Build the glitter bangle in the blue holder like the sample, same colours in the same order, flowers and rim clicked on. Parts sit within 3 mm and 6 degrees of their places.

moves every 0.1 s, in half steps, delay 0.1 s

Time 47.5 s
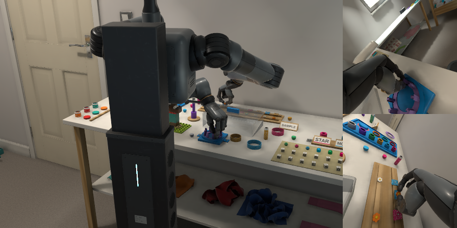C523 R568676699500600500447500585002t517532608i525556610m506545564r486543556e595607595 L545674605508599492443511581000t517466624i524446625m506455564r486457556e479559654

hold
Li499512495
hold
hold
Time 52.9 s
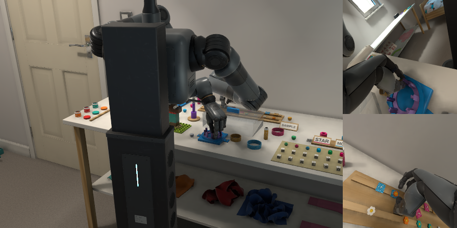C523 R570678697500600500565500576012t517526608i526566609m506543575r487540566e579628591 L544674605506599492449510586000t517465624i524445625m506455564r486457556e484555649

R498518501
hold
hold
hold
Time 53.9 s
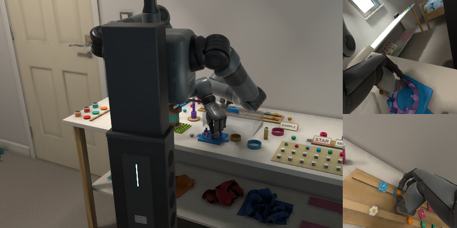C523 R569681698500600500564500577006t517530608i525561610m506543575r487540566e578629592 L544674605506599492449510586000t516466624i524443626m506455564r486457556e484555649

Rt501502498i500496497m500500497r500500497 Lt500503500i500498499
Rt500503499 Lt500507500i501491499m500501504r500501504
Ri500496499m500500497r500500497 Lt501504500m500500506r500501505
R502500499500502500500t500503499m500500497r500500497 Li500495500m500500506r500500506
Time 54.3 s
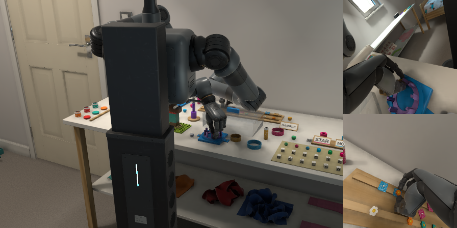C523 R569681698500600500564500577007t518529607i525560609m506543572r487540564e578629592 L544674605506599492449510586005t516470624i525440625m506455565r487458557e484555649

Rm500500497r500500497 Lm500500506r500501506
Rm500500497r500500497 Li500501500m500501505
Lr500501503
Rm500500497r500501498 Lm500500502r500501502
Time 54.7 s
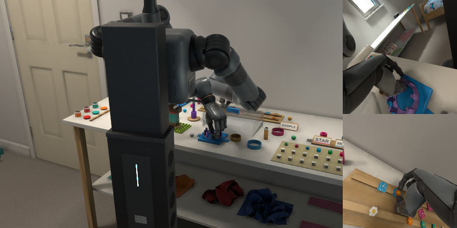C523 R570681698500600500565500576006t517529608i525560609m506544568r487540560e578629592 L544674605506599492449510586010t517472624i525435625m506456573r487459565e484555649

hold
Lr500500501
hold
R499488498501498502500 L500486500
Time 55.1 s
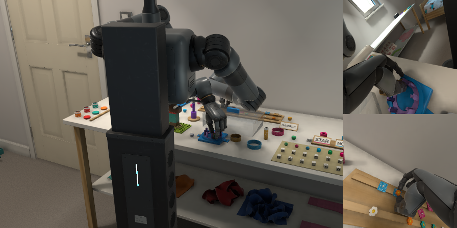C523 R570681698500600500565500576006t517529608i525560609m506544566r487541559e578629592 L544674605506599492449510586010t517472624i525435625m506456575r487460567e484555649

R501466496501496504500e518490492 L500464500
R504448488506492511500e529486478 L503446503499492496500
R506442479511486520500e536488457 L507438515496480489500
R507446470513482525500 L507442527495472485500
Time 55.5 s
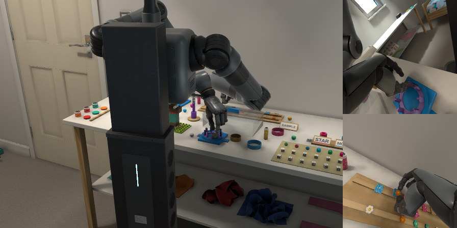C523 R570673696494600503561502579006t517529608i525560609m506544566r487541559e581627589 L545665606509599492446512583010t517472624i525435625m506456575r487460567e481550650

R506448467515480527500 L507444535497468484500
R507448464515480527500 L511446539497468484500
R508448461513480527500 L512448544496468482500
R510450461513480527500 L514450544496468482500
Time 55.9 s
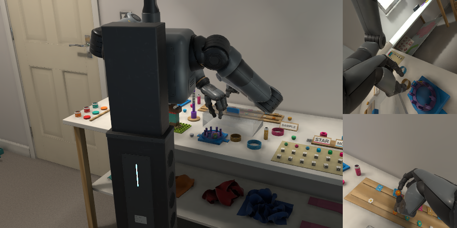C523 R571661689473596511548503587006t517529608i525560609m506544566r487541559e589625575 L547652614523597493429522567010t517472624i525435625m506456575r487460567e454565668

R510452459513478527500 L515452546497466484500
R510452459515478527500 L515452546497466484500
R510452461515480527500 L517452545496466482500
R508454461513480527500 L517454545496466482500
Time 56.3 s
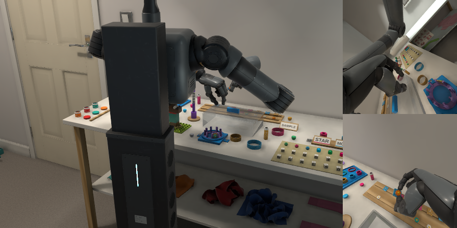C523 R572650680453587516533501594006t517529608i525560609m506544566r487541559e595619562 L550642625536593498418532547010t517472624i525435625m506456575r487460567e434585670

R508452460514480529500 L517454545496468482500
R508452460514480529500 L517454545496468482500
R507454462513480527500 L517456547496466482500
R506454460513478527500 L517456547498466482500
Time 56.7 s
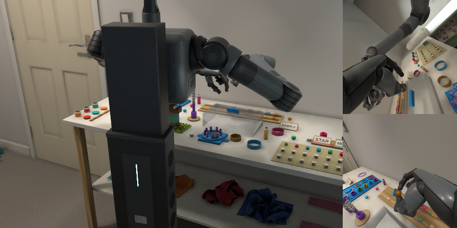C523 R573638671432572516518496598006t517529608i525560609m506544566r487541559e598613550 L554630637548587507414545522010t517472624i525435625m506456575r487460567e425604663

R504454461514478529500 L517456547498466482500
R501458466513480527500 L519458546496468482500
R498460469512482523500 L520458548496466482500
R499472477508486516500 L521460550497466484500
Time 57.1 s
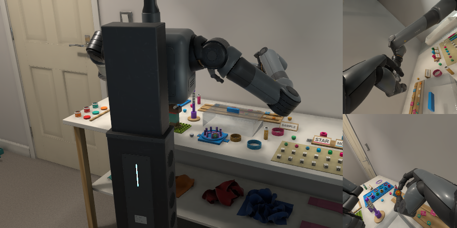C523 R573629664419557512506488599006t517529608i525560609m506544566r487541559e596616547 L558622647555582517417555502010t517472624i525435625m506456575r487460567e425614658

R499488490 L523462549499468484500
L524470547499468484500e534536470
L522480541498472486500e535532472
L518488530499480490500e528524476
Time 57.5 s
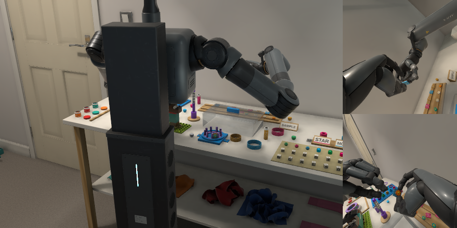C523 R573626662416553510503486599006t517529608i525560609m506544566r487541559e595618547 L563615658558576529426564481010t517472624i525435625m506456575r487460567e432623651

hold
hold
hold
hold
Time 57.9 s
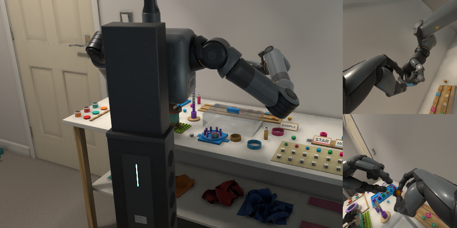C523 R573626662416553510503486599006t517529608i525560609m506544566r487541559e595618547 L564614661559574533429567476010t517472624i525435625m506456575r487460567e436626648

hold
L508510499
L516520497497500499500
L518524498
L518526503498502501500
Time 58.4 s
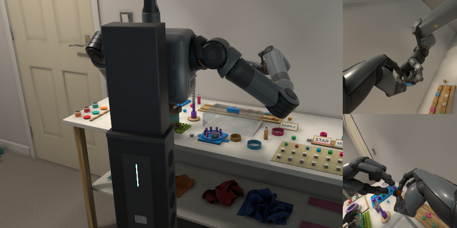C523 R573626662416553509503486599006t517529608i525560609m506544566r487541559e595618547 L566616661559574532429567476010t517472624i525435625m506456575r487460567e437627647

L515524506
L512520504
L507512502
hold
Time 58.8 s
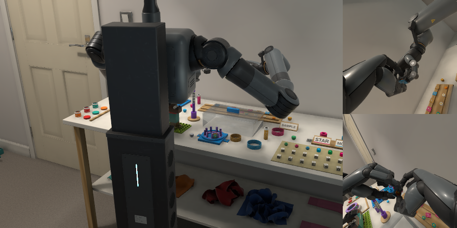C523 R573626662416553509503486599006t517529608i525560609m506544566r487541559e595618547 L569621662559575531429566476010t517472624i525435625m506456575r487460567e439628645

hold
Lt500497500i500503500
L501500502t500495500i500505500
Lt500495500i500505500
Lt500495500i500505500
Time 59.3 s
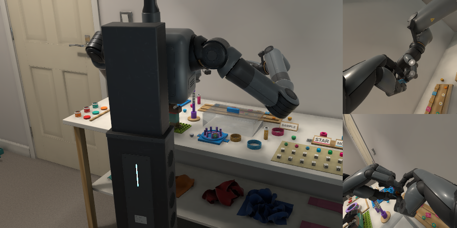C523 R573626662416553509503486599006t517529608i525560609m506544566r487541559e595618547 L570622662559575531429566476006t517470624i525438625m506456575r487460567e439628645

Lt500495500i500505500
Lt500495500i500505500
Lt500501500i500506500
Lt500496499i500504499r500500499
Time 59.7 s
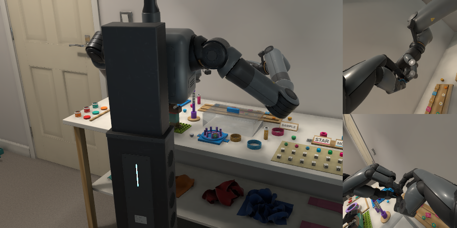C523 R573626662416553510503486599006t517529608i525560609m506544566r487541559e595618547 L570622662559575531429566476000t517465624i524443625m506456575r487460567e439628645

Lt501492497i500507497m500500498r500500498
Lt501487496i499509496m500500497r500500497
Li499509496m500500497r500500497
Lt502488496i499510496m500500497r500500497
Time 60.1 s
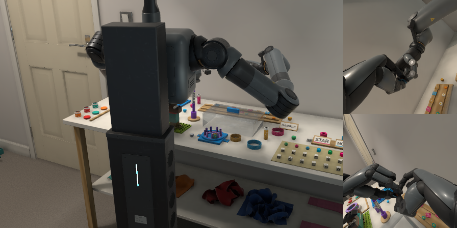C523 R573626662416553510503486599006t517529608i525560609m506544566r487541559e595618547 L570622662559575531429566476000t516465624i524445625m506456573r487460565e439628645

Lm500500497r500500497
R500500500 Lm500500497r500500497
Lt502489497m500500497r500500497
Ri500497498m500501500r500501499 Lm500500497r500500497
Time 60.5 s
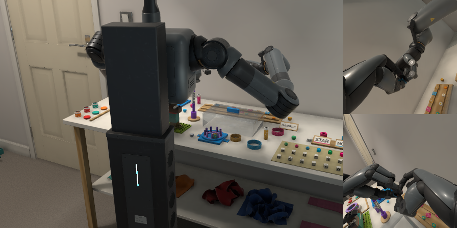C523 R573626662416553509503486599006t517529607i525560610m506544566r487541559e595618547 L570622662559575531429566476000t516464623i524445625m506456569r487460561e439628645

Rt500501500i500499500r500501500 Lt503489497m500500497r500499497
Rt500499500i500501500m500499500r500499500 Lm500500497
Rt500498500i500501500m500499500r500499501 Lm500500497r500499499
Rt500497500i500502500 Li499510496m500499498r500499499
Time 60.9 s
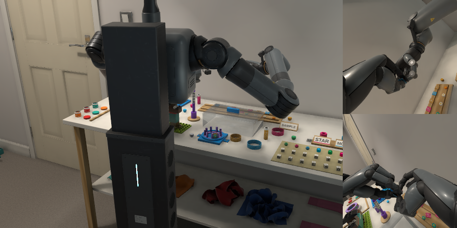C523 R573626662416553509503486599007t517529607i525561610m506544566r487542558e595618547 L570622662559575531429566476000t516464623i524445625m506456565r487459558e439628645

Rt500497500i500503500 Lr500499499
Rt500499500i500503500m500500501 Lr500499499
Rt500501500i500503499m500500505r500499504
Rm500500506r500499506
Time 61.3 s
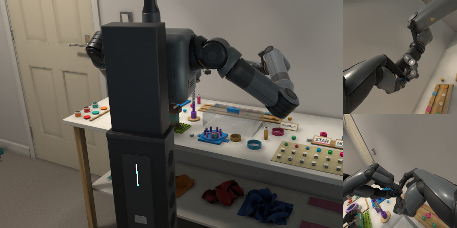C523 R573626662416553509503486599011t517526607i525564610m506543566r487541559e595618547 L570621662559575531429566476000t516464623i524445625m506455563r486458556e439628645

Rm500500506r500500506
R503500501m500501504r500500504 L495500497
R521500501m500501503 L477500489499502503500
R540502501498500494500 L461506477498508507500
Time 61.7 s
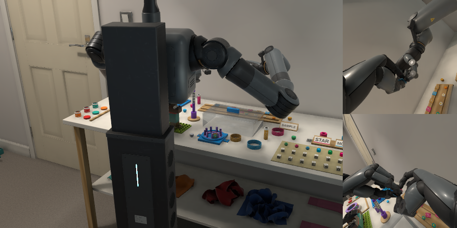C523 R573626662416553510503486599010t517527607i526565609m506543573r487540565e595618547 L570621662559575531429566476000t516464623i524445625m506455563r486457556e439628645

R546516504498500482500 L458522455497516516500
R539534508499500471500 L462538437497522522500e464472531
R534546508497498465500 L470546428497526524500e473468532
R532550506496498463500 L474552427495526525500t504489497e484470528
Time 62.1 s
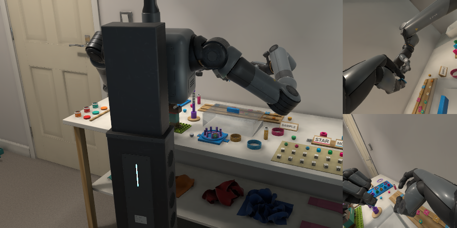C523 R582630663423563509501487599011t517527607i526565609m506544574r487540566e597615550 L561626652554581523420558483000t516464623i524445625m506455563r486457556e431625649

R530552507496500463500 L478554425495528525500
R525552506497500465500e511482501 L478552427495528525500
R525552506497500465500 L479554425495528525500
R525554506497500465500 L480556427495526525500
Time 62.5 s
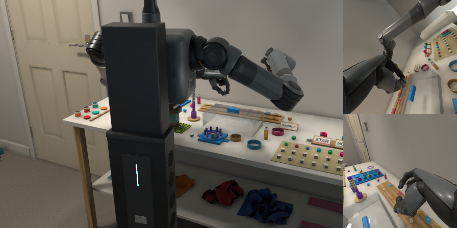C523 R590644664445583505496491600011t517527607i526565609m506544574r487540566e600611551 L555640633540591510408540501000t517464624i524445625m506455563r486457556e429618655

R523554507497500465500 L481558428496526527500
R523556505496500463500 L483560430496526527500
R521556506496500463500 L485564434495526525500
R519556506499500465500 L486566439495526523500
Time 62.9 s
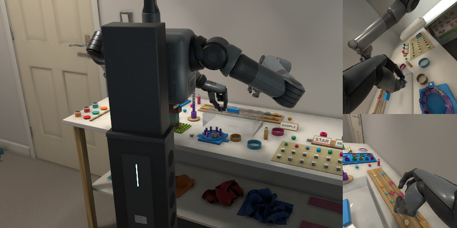C523 R596655665466594503494495600011t517527607i526565609m506544574r487540566e601610552 L551651619525597502405525516000t517464624i524445625m506455563r486457556e434615657

R519558506499500465500 L491558459495520516500
R516560505497500465500 L496548480497510509500
R510554505498500473500 L498528494499504504500
R503546503498498482500 L499510498
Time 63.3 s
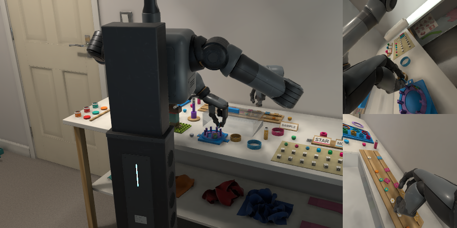C523 R601668666491600501492499600011t517527607i526565609m506544574r487540566e600612554 L549664609513599496405513529000t517464624i524445625m506455563r486457556e440614658

R500526500499500490500
hold
hold
hold
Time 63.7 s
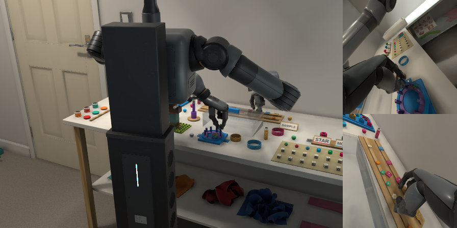C523 R602674666500600500492500600011t517527607i526565609m506544574r487540566e598615555 L549666609512599496405513530000t517464624i524445625m506455563r486457556e440614658

hold
R500514500 L498502501497510497500
R499528498 L498506501492518494500
R499530498 L499508503489522491500
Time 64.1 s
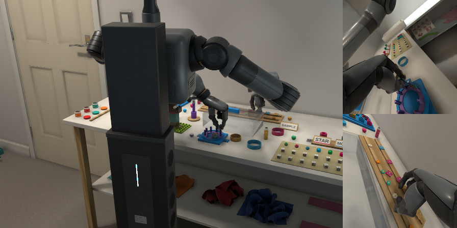C523 R602677666500600499492501600011t517527607i526565609m506544574r487540566e598615555 L549666609513599494407515535000t517464624i524445625m506455563r486457556e440613658

R497522499 L499506503491520490500e503462522
R497512499 L499502503494512496500
L500500500
L499504498500500500500
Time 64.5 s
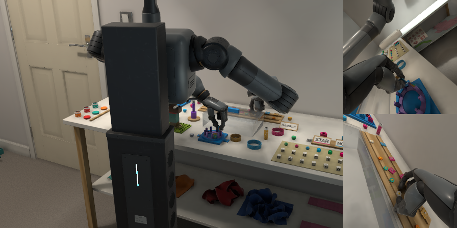C523 R602681666500600500492500600011t517527607i526565609m506544574r487540566e597617555 L549667609517598486413521544000t517464624i524445625m506455563r486457556e441606662

L499508498
R500500500 L498510501
L498508501
L500504500
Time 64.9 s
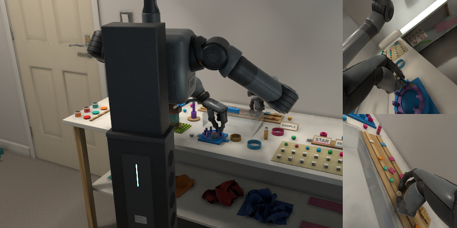C523 R602681666500600500492500600011t517527607i526565609m506544574r487540566e597617555 L548668609517598486413521544000t517464624i524445625m506455563r486457556e440607662

hold
hold
hold
hold
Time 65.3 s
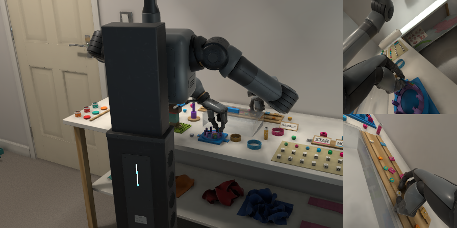C523 R602681666500600500492500600011t517527607i526565609m506544574r487540566e597617555 L548669609517598486413521544000t517464624i524445625m506455563r486457556e440607662

hold
L500500500
Rt500505500i499495500 L500506500
R498498501 L500518500501500497500
R499498503i499495500 L497524499503506497500
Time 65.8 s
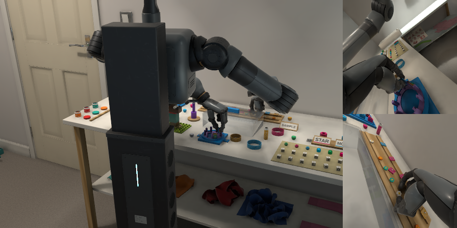C523 R602681666500600500492500600009t517528607i526564609m506544574r487540566e597617555 L549669609517598486413521544000t517464624i524445625m506455563r486457556e440608662

Ri499495500 L496522495502516499500
Ri499495500 L494514494500524500500
Rt500501500i499495500 L494506494500530500500
Rt500498500i500499500 L492502494501532502500e578386521
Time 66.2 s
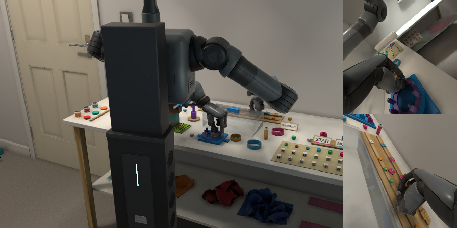C523 R601680666500600500492500600002t517532607i525557609m506544574r487540566e597617555 L548674608517598486418522553000t517464624i524445625m506455563r486457556e444603663

Rt501502499i500499499 L493502498501528502500e580390507
Rt501504498i500497498m500500497r500500498 L494502502501522502500
R498488501t501507498i500493497r500500497 L492498496501526502500e515496495
R495468504500502500500m500500497 L489498491498532501500i499511496
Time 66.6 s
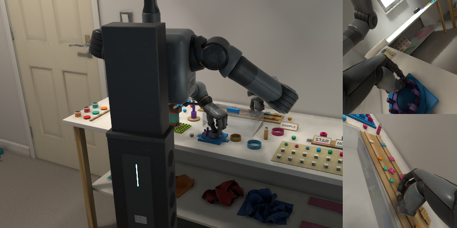C523 R602680666500600500492500600002t517532607i525556609m506544573r487540565e597617555 L547674608513598484432521571000t517463624i524444625m506455563r486457556e459584666

R480460521m500500497r500500497 L487498494498534501500
R459464543500504500500t501508497m500500497r500500497 L488498496498534501500
R447474557500506500500m500500497 L492498496498534501500e509528489
R444486560500506500500m500500497r500500497 L492498496500532500500
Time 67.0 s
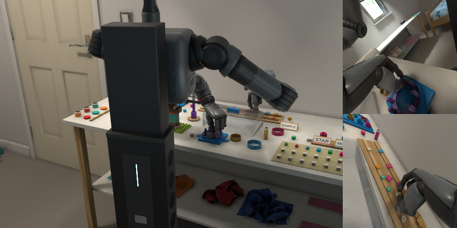C523 R597673671500600500494500600002t517531608i525556609m506544570r487540562e597617559 L544674606509598480450522584000t517463624i524444625m506455563r486457556e456593664

R455502548 L495498497500524500500
R473518528502502499500m500500497r500501497
R489520510
R496510501
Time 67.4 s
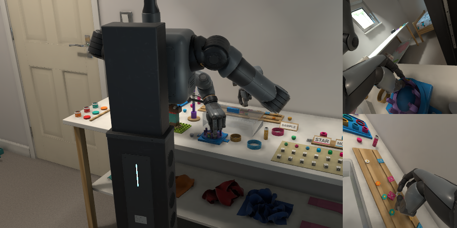C523 R588674681500600500497500600002t517532608i525556610m506544566r487540559e593622568 L543674606505597478465522591000t517463624i524444625m506455563r486457556e458596662

R500502500500500500500m500501498r500501499
hold
R500500500
hold
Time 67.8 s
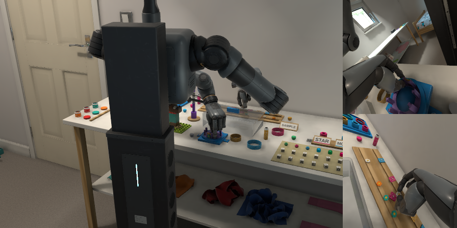C523 R587675682500600500497500600002t517532608i525556610m506545564r487542557e592623569 L543674606505598479464522591000t517463624i524445625m506455563r486457556e458596662

hold
R498516501500504500500t502509496i500492495r500501500
R494532502500506500500t502513494i499489493
R494530502500506500500t502514493i499488492
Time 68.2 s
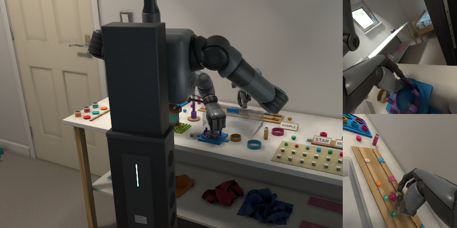C523 R587676682500600500498500600002t517532608i525556610m506545563r487542557e592623569 L543674606505598479464522591000t517464624i524445625m506455563r486457556e458596662

R498522501t503515493i499487492
R500518500
R500518500
R500524500
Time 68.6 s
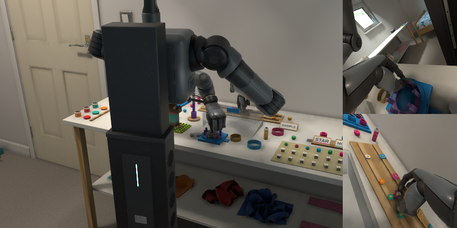C523 R587681682500600500501500600002t517532608i525556609m506545563r486543557e590626569 L543674606505598479464522591000t517464624i524445625m506455563r486457556e458596662

R500528500
R499530498
R501524497
R501512497
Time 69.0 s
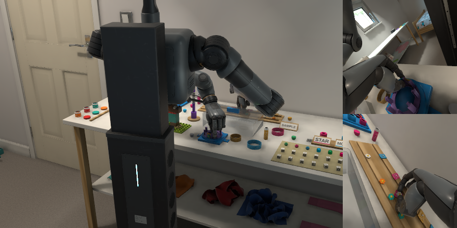C523 R587682682500600501501499600003t516531607i525556609m506545563r486543557e589626569 L543674605506598479464522591000t517464624i524445625m506455563r486457556e458596662

R501500497
R499498498
hold
R499500498
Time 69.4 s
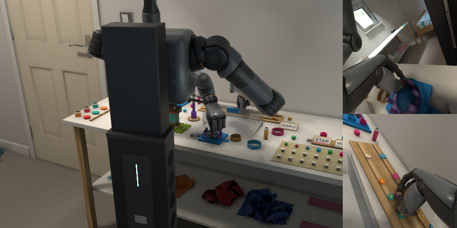C523 R587682682500600500501500600002t516532608i525556610m506545563r486543557e590626569 L543674606505598479464522591000t517464624i524445625m506455563r486457556e458596662

R501500497
hold
hold
R500486500t503513494
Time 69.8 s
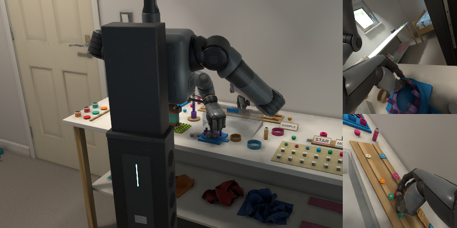C523 R587682682500600500501500600002t516532608i525556610m506545563r486543557e590626569 L543674606505598479464522591000t517464624i524445625m506455563r486457556e458596662

R501472502t502511495i499488492r500500499 Lt504489497
R503468516500496500500t502510496i499489493
R506474530500490500500i499490494
R506488532500490500500t502509496 Lt504489496
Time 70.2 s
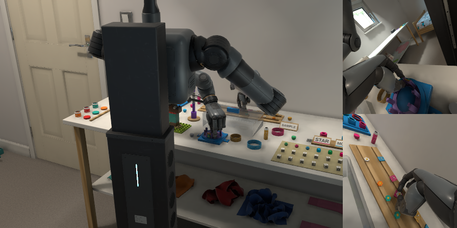C523 R587677683500600500500500600002t516532608i525556610m506545563r486543556e591624570 L543674606505598479464522591000t517464624i524445625m506455563r486457556e458596662

R504502526500492500500i499491494
Rt502508496
R501500504
Ri499492495
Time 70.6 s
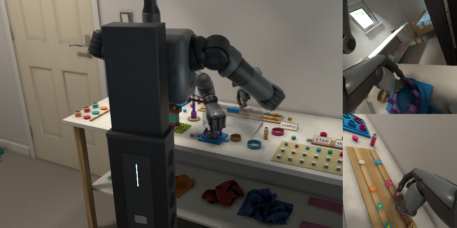C523 R588676689500600500494500600002t516532608i525556610m506545563r486543556e591622576 L543674606505598479464522591000t517464623i524445625m506455563r486457556e458596662

Rt503508497 Lt503489497
hold
hold
hold
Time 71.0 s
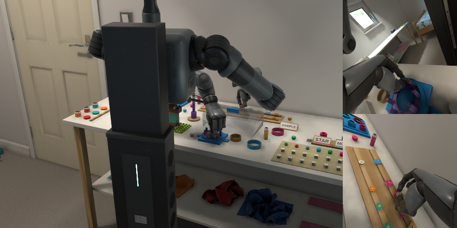C523 R588676689500600500494500600002t516532608i525556610m506545563r486543556e591622576 L543674606505598479464522591000t517464624i524445625m506455563r486457556e458596662

hold
R498510501497500499500
R498520501495500497500
R498518501495500497500
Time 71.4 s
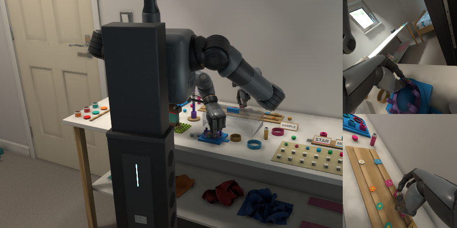C523 R588677689500600499494501600002t516532608i525556610m506545563r486543556e591623576 L543674606505598479464522591000t517464624i524445625m506455563r486457556e458596662

R500512500
R500506500
hold
hold
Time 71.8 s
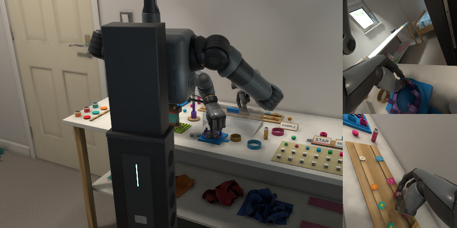C523 R588680689501600497494503600002t516532608i525556610m506545563r486543556e590623578 L543674606505598479464522591000t517464624i524445625m506455563r486457556e458596662

Rt501504499i500496498
Rt500501500i500499500
Rt500499500i500501500
Rt500498500i500502500
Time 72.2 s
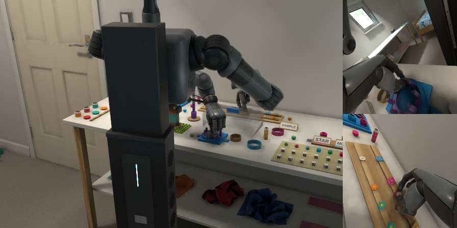C523 R588680689501600497494503600002t516532608i525556610m506545563r486543556e590623578 L543674606505598479464522591000t517464624i524445625m506455563r486457556e458596662

Rt500497500i500503500
Rt500496500i500504500
Rt500493500i501511499m500499504r500499504
Rt501496500i501511499m500498507r500497506
